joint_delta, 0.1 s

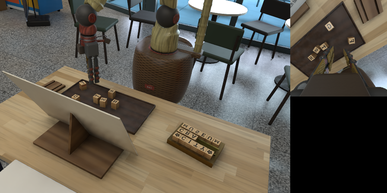R joints 19 6 35 95 1 44 15, 525 -161 100, 0 2 -100, -56 -83 -1, 37. Torso joints 177. Base. Camera 1265 405 668, -75 -30 -59, -42 90 7

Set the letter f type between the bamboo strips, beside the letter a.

R542515502488487490412500 B500500500
